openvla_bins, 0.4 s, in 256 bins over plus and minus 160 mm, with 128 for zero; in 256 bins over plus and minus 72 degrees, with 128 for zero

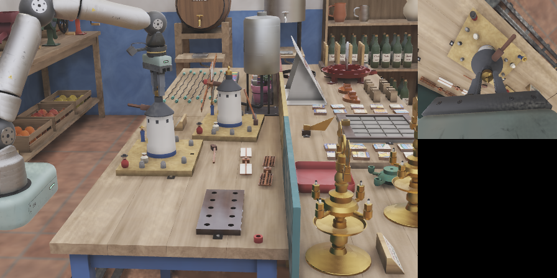R -166 -158 1840, 3 95 31, -59 -24 77, 25. Base. Camera 647, -3 -95 -31

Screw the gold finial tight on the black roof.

128 128 127 128 119 126 95 128 128 128
